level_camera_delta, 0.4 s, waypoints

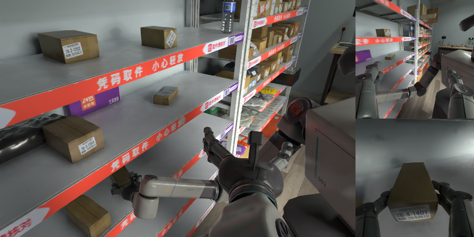R -228 704 774, -51 29 81, 85 0 53, 64, tips 0 -43 145, 12 38 146, -12 38 146. L 129 255 385, 21 7 98, 98 3 -21, 126, tips 0 75 145, 12 -74 147, -12 -74 147. Camera 774, 0 46 89, 100 1 0

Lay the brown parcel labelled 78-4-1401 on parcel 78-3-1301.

R516447438503486502485t500535491i500472493m500472493 L501500500500500500500
